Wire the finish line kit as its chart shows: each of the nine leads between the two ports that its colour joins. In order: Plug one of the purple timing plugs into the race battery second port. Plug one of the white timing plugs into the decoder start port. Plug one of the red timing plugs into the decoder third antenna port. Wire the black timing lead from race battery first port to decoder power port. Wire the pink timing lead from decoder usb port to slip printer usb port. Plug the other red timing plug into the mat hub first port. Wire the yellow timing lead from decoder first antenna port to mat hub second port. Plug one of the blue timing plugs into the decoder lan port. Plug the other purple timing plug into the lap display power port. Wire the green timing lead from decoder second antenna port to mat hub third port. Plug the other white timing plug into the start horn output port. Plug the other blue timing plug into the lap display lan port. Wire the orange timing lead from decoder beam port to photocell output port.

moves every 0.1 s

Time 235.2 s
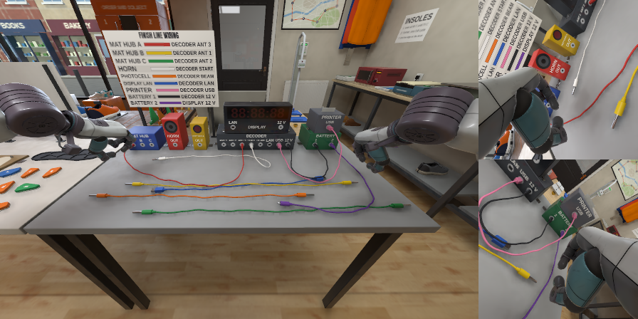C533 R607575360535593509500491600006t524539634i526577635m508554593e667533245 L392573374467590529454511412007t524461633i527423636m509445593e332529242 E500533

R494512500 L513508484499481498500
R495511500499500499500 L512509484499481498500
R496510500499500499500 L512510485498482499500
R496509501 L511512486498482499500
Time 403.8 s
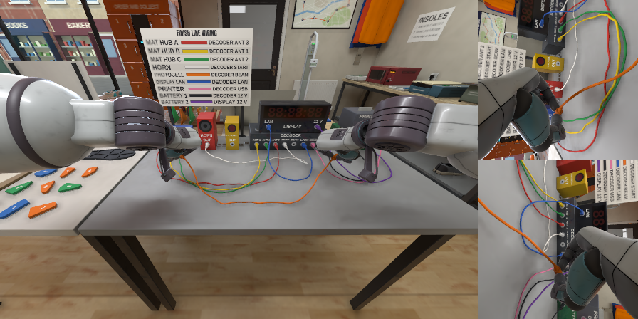C533 R581569366554571546433503574000t524545633i527573636m509556579e662523255 L451569368452573548432503427000t524456633i527428636m509444578e354514281 E500533

R486499526498481500500 L536498527499518499500
R486500527499482500500 L537500526499518500500
R485502527498482499500 L537503526499518500500
R486502526498482499500 L535503525500518500500e516499517
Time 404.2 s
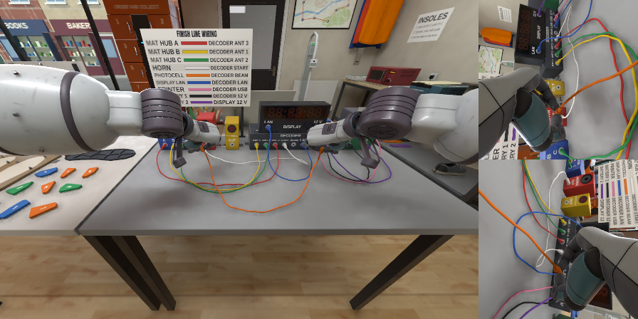C533 R575569378542572556416506554000t524545633i527573636m509556579e660522260 L467569380464574557416502446000t524456633i527428636m509444578e361513289 E500533

R487503525498482499500 L532502524500518499500e516497515
R489503522498482499500 L528502521499517499500
R490503521498482499500e492494513 L524503520499517500500
R491504520498482499500 L521505519499518500500
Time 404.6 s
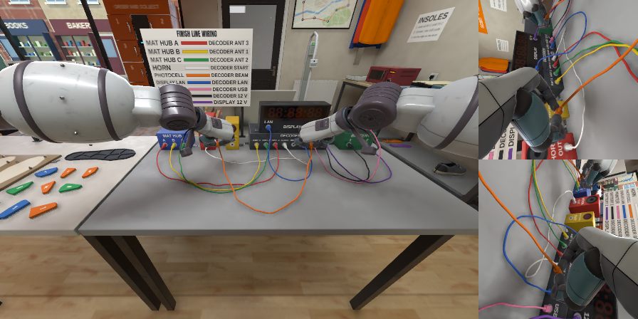C533 R569570388528573563405510530000t524545633i527573636m509556579e656520266 L480570389479574564405501468000t524456633i527428636m509444578e368511295 E500533

R492504521498482499500 L518505518499518500500
R493505521498483499500 L516506519499518500500
R495504524499485499500 L514506522499517500500
R496506529499491499500e486503522 L514507528499511499500e519502516
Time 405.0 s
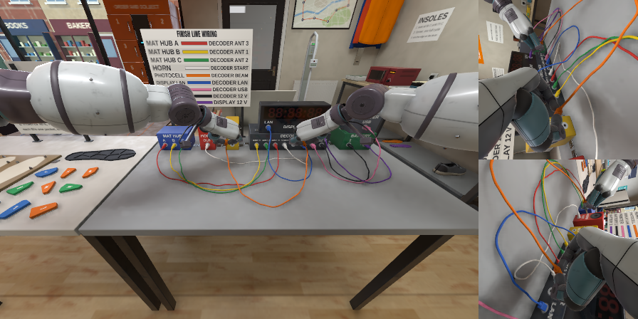C533 R565572397513574566401512506000t524545633i527573636m509556579e652522274 L488572398495575566400499493000t524456633i527428636m509444578e373510299 E500533

R497507532500497500500e484501523 L514507532499506499500e522506519
R497506529e486500519 L512507528
R499505521t501511494i502488494 L507506521
R500502511i502489494m500500499 L503502510
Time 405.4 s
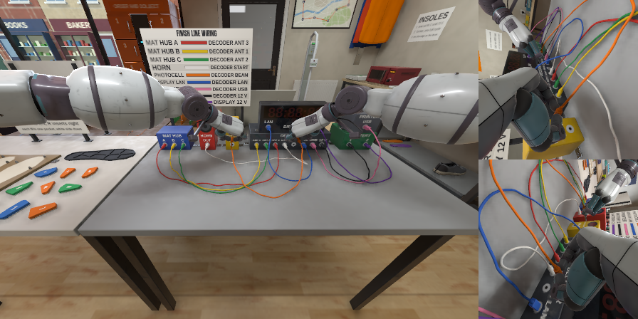C533 R564575409511574566401512503000t524545633i527573636m509556579e646522282 L492575409499576565400500498000t524456633i527428636m509444578e381513305 E500533

Rt501509495i502490495 L500501502501500500500t502488494i502511494
Rt500505497i501494497 Lt501492496i501508496
Lt501494497i501505497
hold
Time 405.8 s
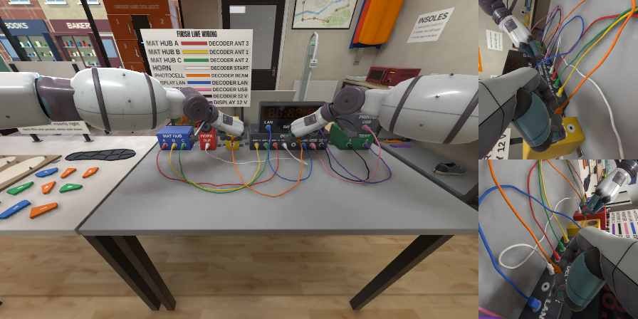C533 R564575410511574566401512504000t524544633i527573636m509556578e646522283 L493575410499575566400500498000t524456633i527428636m509444578e381513306 E500533

R500501500 L500502500
R502508499 L500509500i501506497
R503517499t500507497i501493496 L499517499
R505526501 L498526500e500508502
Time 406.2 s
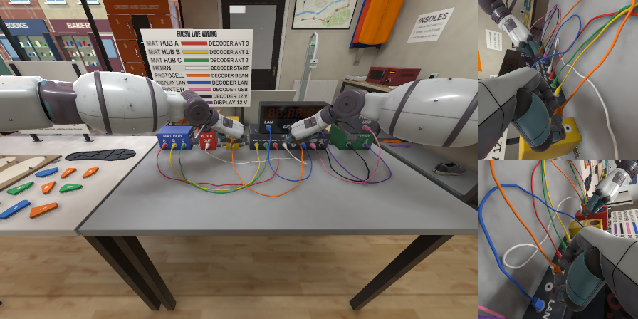C533 R565578410512574566401512504000t524544633i527573636m509556578e646524282 L492579410499575566400500498000t524456633i527427635m509444578e381515307 E500533

R506529503500499500500 L498529503
R505524507e498508504 L498524507
R503515511501500500500e495504507 L499515511
R501506510t501507497i501492497m500500501 L499507510
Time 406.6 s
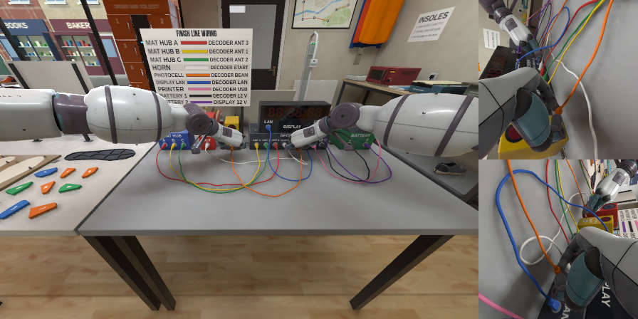C533 R567587412511574567401512503000t523544633i527573635m509556578e645528284 L492588413499575566400500498000t524456633i527427635m509444578e382519308 E500533

R500503506t502507497i502493497 L500504507
R500499507 L500499506
R500500507 L501499506
R500501508 L500500508
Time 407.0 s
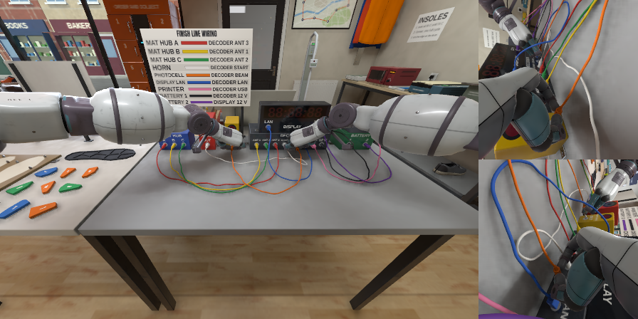C533 R567588415511574567401512503000t524544633i528572636m509556579e644529286 L491589416499575566400500498000t524456633i527427635m509444578e384521309 E500533

R500501508t501509496i500491496 L500500508
Rt502510495i501490495
Rt502512494i502489494 L500500502t501492496i502507496
Rt502513493i503487493 Lt501491496i502509496
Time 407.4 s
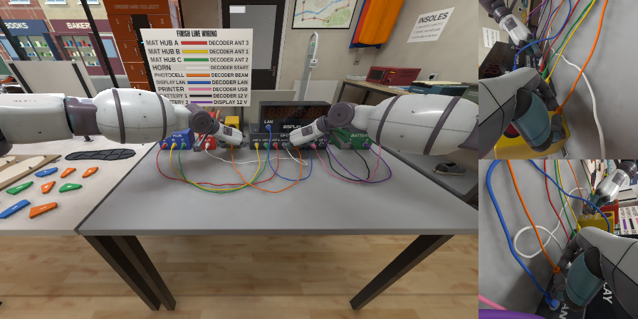C533 R567588417511573567401512503000t524544633i527572636m509556579e643529287 L492589417499575566400500498000t524456633i527428635m509444578e385521310 E500533

R501501502t502515492i502486492 Lt501489495i502510495
Lt501491496i501508496
R501501501t501511494i501490494m500499503 Lt500497499i500503499
R501501500t501503498i501498498m500498509 L500501500t500501500i500499500
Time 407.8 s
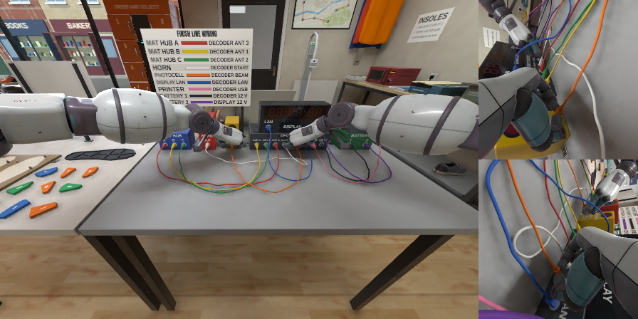C533 R567588417511573567401512503000t524544633i527572635m509556580e643529287 L492589417499575566400500498000t525456633i527428635m509444578e385521310 E500533

Rt500497500i500503500m500500510
R501502500t500496500i500504500m500500508 L499503499t500501500i500498500
R501505499t500495500i499504500m500500506 L500504499t500502500i500498500m500500501
R501507499t500498500i499504500 L500505499i500498500m500501503
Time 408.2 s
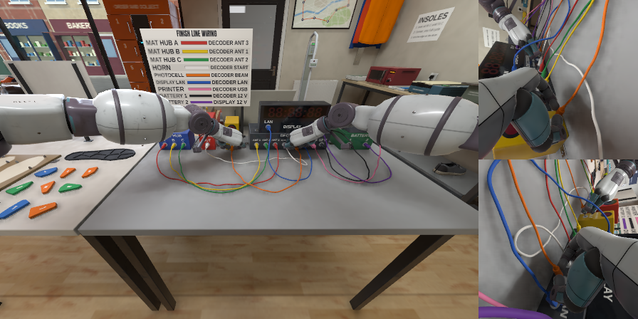C533 R567588417511573567401512503004t524541633i527575635m509554591e643529286 L491589417499575566400500498002t525457633i527426635m509444578e384522310 E500533

Ri499504501 L500504500t500502500m500502508
Li499499500m500502509
Lm500500507
Rt500503500 Lt500498500i500502500m500499507
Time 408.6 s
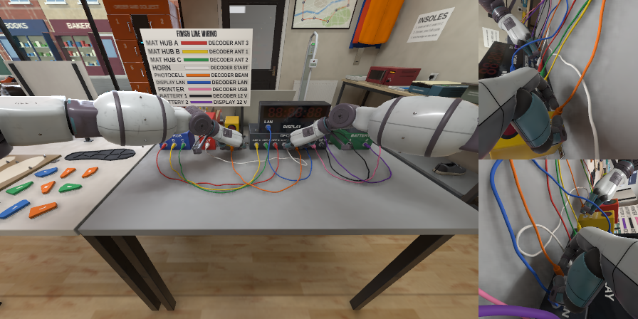C533 R568588417511573567401511503005t524540633i527576635m509554593e644530286 L491590417499575566400500498004t525459633i527424635m509446588e384522310 E500533

Rt500506500i500502501 Lt499495500i500505500
Ri500501501
Lt500501500i500501500
Rt500503500 Lt501495497i501506496m500500499
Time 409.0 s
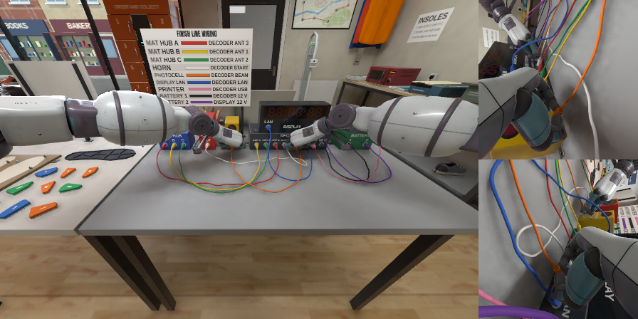C533 R568588417511573567401511503000t524545633i527575635m509554593e644530286 L491590417499575566400500498000t524457633i527427636m509445592e384522310 E500533

R499505500t500501498i500498499 Lt502488494i503512493m500501496
Rt501508495i502491496m500500497 Lt502483491i503515491
Rt502514492i503485493m500499496 Lm500500496
Rt502516492i503484492m500500496 Lt503483492i503516491m500500496
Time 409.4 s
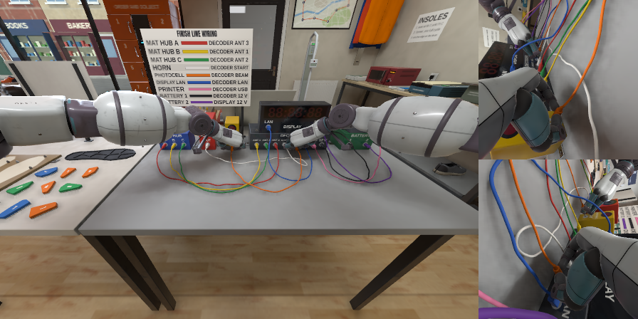C533 R568588417511573567401511503000t524546633i527574634m509554590e644530286 L491590417499575566400500498000t524456633i527428635m509446588e384522310 E500533

Rm500500496 Lm500500496
Rt502517491m500500496 Lm500500496
R500504501i503484491m500500496 L501501501m500500496
R500504502t502518490m500500496
